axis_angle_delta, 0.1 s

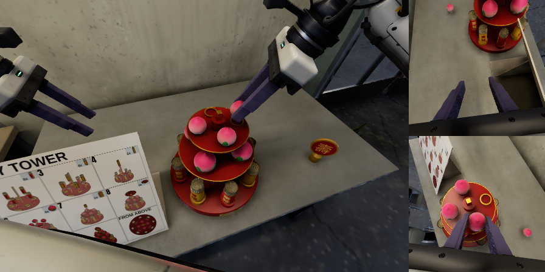R 457 -2 283, 0 46 -89, 100 0 0, 39. L 386 383 229, 23 -40 -89, -87 -50 0, 57. Base. Head 12 50. Camera 145 16 542, 63 13 -77, 21 -98 0

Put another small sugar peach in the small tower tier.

right position: 0.0 -0.1 -1.0; gripper: 2.9
base: 0.0 0.0 0.0
